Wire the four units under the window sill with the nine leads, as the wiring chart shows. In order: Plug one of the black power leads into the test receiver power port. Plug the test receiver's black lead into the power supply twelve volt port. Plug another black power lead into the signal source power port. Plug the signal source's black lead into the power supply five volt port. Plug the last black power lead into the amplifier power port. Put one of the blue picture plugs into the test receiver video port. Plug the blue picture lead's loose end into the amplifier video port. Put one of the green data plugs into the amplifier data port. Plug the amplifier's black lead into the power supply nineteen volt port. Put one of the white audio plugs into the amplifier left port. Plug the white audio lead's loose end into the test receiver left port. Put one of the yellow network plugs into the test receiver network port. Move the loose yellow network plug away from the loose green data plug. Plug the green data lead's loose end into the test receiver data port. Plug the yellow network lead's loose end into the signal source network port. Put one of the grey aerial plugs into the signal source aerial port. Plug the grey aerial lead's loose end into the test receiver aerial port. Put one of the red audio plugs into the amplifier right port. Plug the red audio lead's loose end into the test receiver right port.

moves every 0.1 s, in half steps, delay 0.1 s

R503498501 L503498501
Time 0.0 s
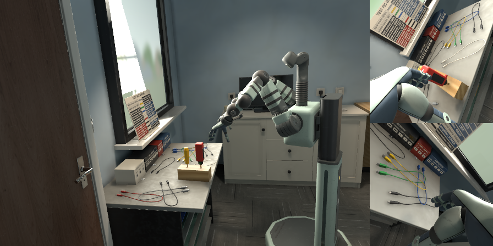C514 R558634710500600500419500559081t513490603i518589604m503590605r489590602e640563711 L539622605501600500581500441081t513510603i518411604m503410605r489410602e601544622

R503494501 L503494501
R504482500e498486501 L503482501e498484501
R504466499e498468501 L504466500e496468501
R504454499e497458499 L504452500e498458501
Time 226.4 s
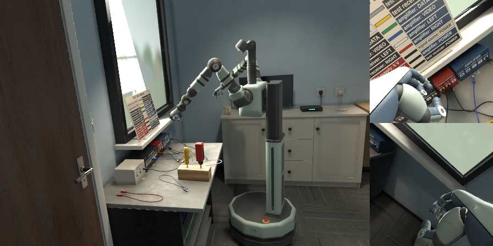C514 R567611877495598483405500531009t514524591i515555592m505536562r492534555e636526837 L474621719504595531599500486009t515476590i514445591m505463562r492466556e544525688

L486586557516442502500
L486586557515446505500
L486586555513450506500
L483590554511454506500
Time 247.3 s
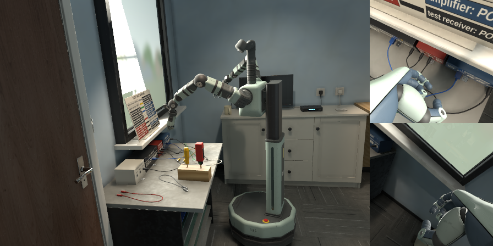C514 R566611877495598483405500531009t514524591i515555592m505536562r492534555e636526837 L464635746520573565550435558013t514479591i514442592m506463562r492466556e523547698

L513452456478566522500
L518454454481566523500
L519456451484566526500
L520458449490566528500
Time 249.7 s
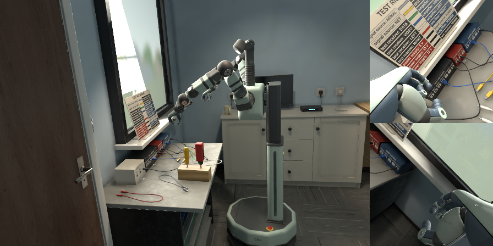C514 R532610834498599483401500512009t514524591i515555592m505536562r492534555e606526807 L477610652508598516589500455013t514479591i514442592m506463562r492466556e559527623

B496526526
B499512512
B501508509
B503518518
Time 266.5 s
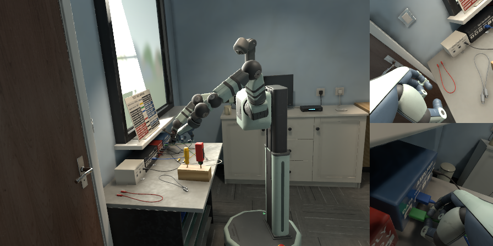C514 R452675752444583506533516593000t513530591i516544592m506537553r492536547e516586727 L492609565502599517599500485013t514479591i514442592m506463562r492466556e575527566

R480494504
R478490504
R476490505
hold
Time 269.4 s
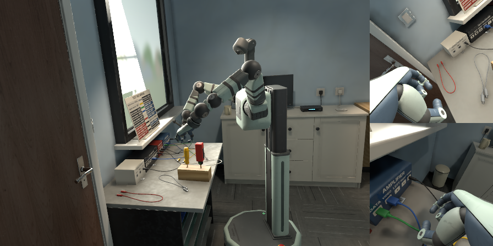C514 R474659747443582505532516593009t514524591i515555592m506536562r492534555e521563737 L492609565503599517599500485013t514479591i514442592m506463562r492466556e576527565

hold
R503500501
R506498500500496500500
R516494496500480500500
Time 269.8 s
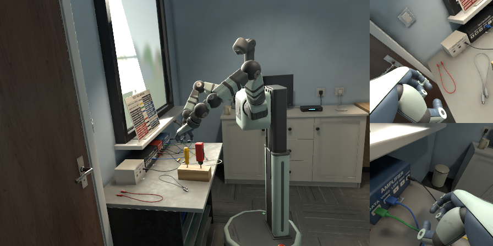C514 R474659747444582505532516593009t514524591i515555592m506536562r492534555e521563737 L492609565503599517599500485013t514479591i514442592m506463562r492466556e576527565

R528490489502462499500
R539490478504446499500
R545492471504438499500e525476542
R545496467504434499500e530480548
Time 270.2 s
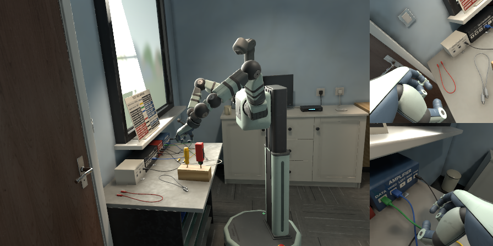C514 R480657743445583489500513599009t514524591i515555592m506536562r492534555e526557744 L492609565503599517599500485013t514479591i514442592m506463562r492466556e576527565

R545498462506432498500e532488552
R546500458506432500500
R545502456504434500500e546496566
R546506458504436500500e543496554
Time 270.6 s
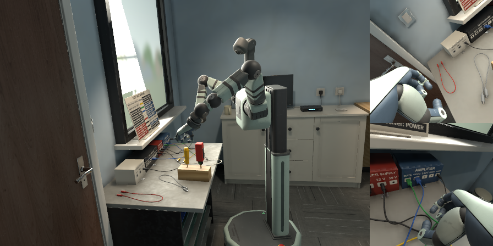C514 R489657734456584469457510590009t514524591i515555592m506536562r492534555e531555753 L492609565503599517599500485013t514479591i514442592m506463562r492466556e576527565

R542506460503440503500e537496543
R539506458503442503500e527508536
R539506457503442503500e522524539
R539510452501440504500e522538543
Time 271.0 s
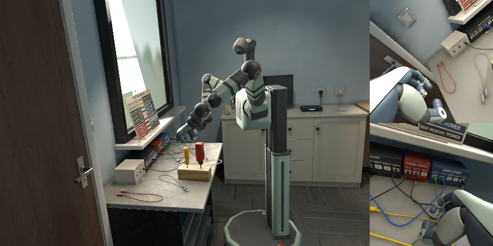C514 R500659723475586455418506557009t514524591i515555592m506536562r492534555e540556764 L492609565503599517599500485013t514479591i514442592m506463562r492466556e575527566

R544516448502434506500
R550522443502432506500
R553530438500434506500
R553540438500442504500
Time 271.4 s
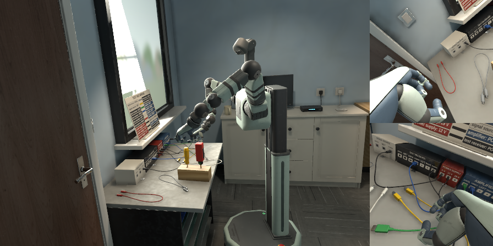C514 R511663711495586450401502512009t514524591i515555592m506536562r492534555e542567770 L492609566503599517599500485013t514479591i514442592m506463562r492466556e576527566

R546550447501462502500
R537552457500482500500
R525548475498494501500
R514536488498498501500
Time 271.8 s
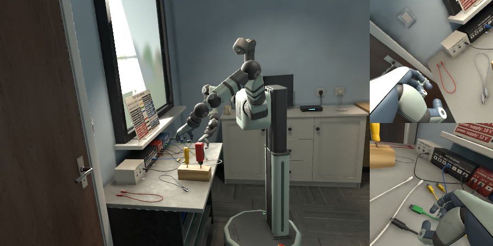C514 R519674700506587450401500488009t514524591i515555592m506536562r492534555e536581768 L492609565503599517599500485013t514479591i514442592m506463562r492466556e576527566

R507518495
hold
hold
R504510490500498500500
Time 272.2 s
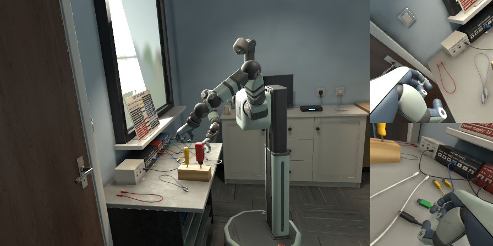C514 R521677699506586450401500488009t514524591i515555592m506536562r492534555e536584767 L492609565503599517599500485013t514479591i514442592m506463562r492466556e576527566

R507522480
R507526480500498500500
R505524485
R504522490
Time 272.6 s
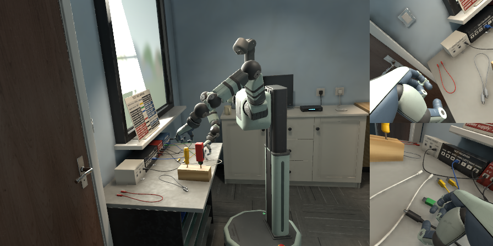C514 R521681695507586450401500486009t514524591i515555592m506536562r492534555e533589764 L492609565503599517599500485013t514479591i514442592m506463562r492466556e576527566

R505522491
hold
R502504499
hold
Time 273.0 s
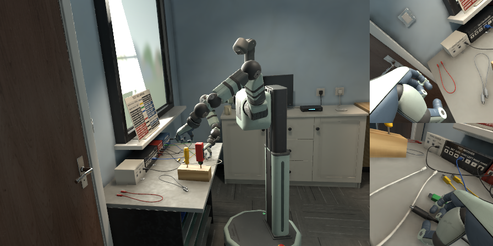C514 R522685693507586450401500486009t514524591i515555592m506536562r492534555e532593762 L492609565503599517599500485013t514479591i514442592m506463562r492466556e576527566

hold
hold
R503500501
R503502501
R501504502
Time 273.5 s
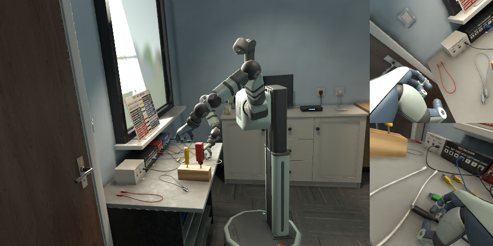C514 R522686693507586450401500486009t514524591i515555592m506536562r492534555e532594762 L492609565503599517599500485013t514479591i514442592m506463562r492466556e576527566

R501506502
hold
R503504501i500498500
Rt500504500i500495500
hold
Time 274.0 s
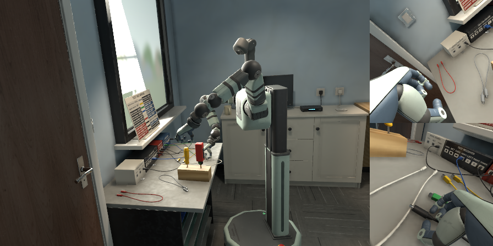C514 R522686693507586450401500486009t515524590i515554591m506536562r492534555e532594762 L492609565503599517599500485013t514479591i514442592m506463562r492466556e575527566

Ri500496500
Ri501496500
R503504501t499502500i500496500
Ri500496501
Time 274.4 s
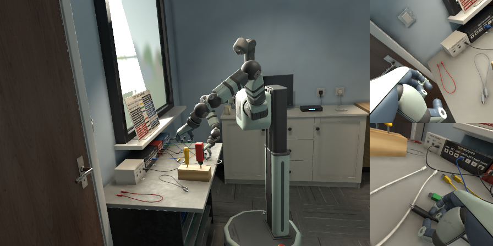C514 R521686693507586450401500486003t515528590i515549591m506536562r492534555e532594762 L492609565503599517599500485013t514479591i514442592m506463562r492466556e575527566

R503504501t499503501i500496501
Rt499503500i500496500
Rt500501499i500499499
Rt500504497i501497497m500500498r500500498
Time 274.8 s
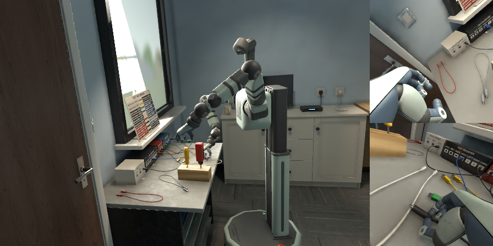C514 R521686693507586450401500487000t515529591i515546592m506536562r492534555e532594762 L492609565503599517599500485013t514479591i514442592m506463562r492466556e575527566

Rt500505497i501496497m500500497
Rr500500497
Ri501495498m500500497
Rm500500497r500500498
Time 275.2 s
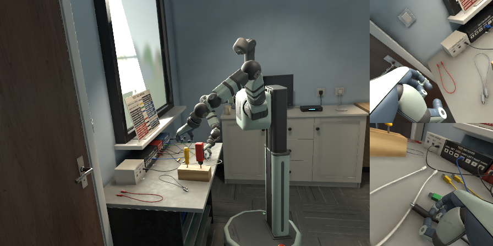C514 R521686693507586450401500486000t515529589i516546591m506536560r492534553e532594762 L492609565503599517599500485013t514479591i514442592m506463562r492466556e575527566

hold
Rt500505499m500500497r500500498
R503504501
hold
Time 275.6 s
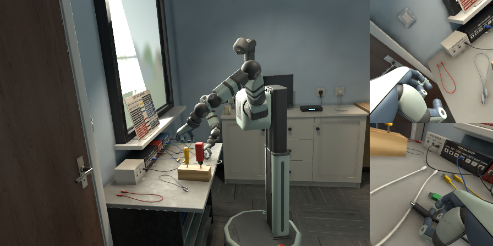C514 R522686693507586450401500486000t515530589i516545591m506537556r492534551e532594762 L492609565503599517599500485013t514479591i514442592m506463562r492466556e576527566

Rm500500498r500501498
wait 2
R503498501t500505498i501495498m500501499r500501498
R503490501
R502480499t500505498i500495498m500501499
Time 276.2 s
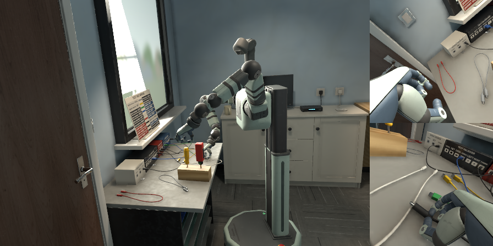C514 R522686694507586450401500486000t515530590i516545591m506537554r492535548e532594762 L492609565503599517599500485013t514479591i514442592m506463562r492466556e575527566

R502470499t500503499i499497499
R503464501m500500501r500500501
R501458502m500500502r500500502
R501460502
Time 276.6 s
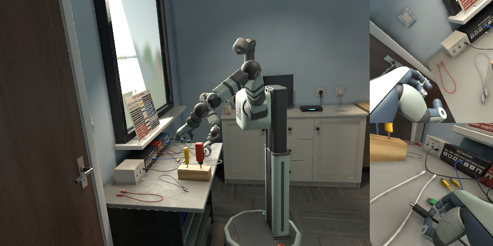C514 R522679693507586450401500486000t514530590i516545592m506538553r492536547e533587764 L492609565503599517599500485013t514479591i514442592m506463562r492466556e576527566

R503466501m500500502
R502480499
R502494499
hold
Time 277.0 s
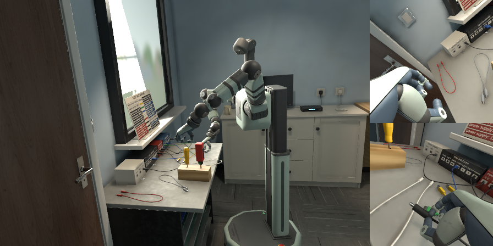C514 R522673693507586450401500486000t514530590i516545592m506537555r491536549e533582765 L492609565503599517599500485013t514479591i514442592m506463562r492466556e576527566

hold
R481488506500502500500
R457478511502506499500
R440470517504520499500
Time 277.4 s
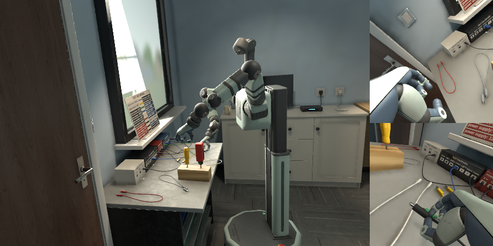C514 R518672694506586450401500488000t514530590i516545592m506537556r491536549e533580765 L492609565503599517599500485013t514479591i514442592m506463562r492466556e576527566

R434468522502536495500
R429466528501550493500
R434468533503558492500r500499501e488434453
R441472535503560490500t501504499i501496498e487442445
